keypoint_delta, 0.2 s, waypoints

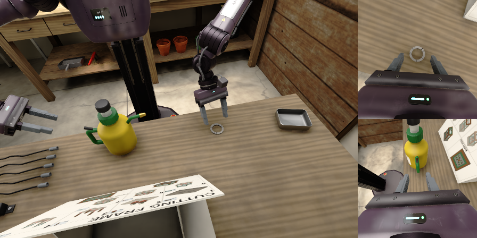R -432 431 366, 78 61 11, 14 0 -99, 45. L 104 544 458, 20 87 -46, -92 0 -39, 72. Base. Camera 1375, -5 76 64, 100 6 0

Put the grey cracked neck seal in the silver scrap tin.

R500501499500500501501500501 L507533483501500501501500501 B499500500
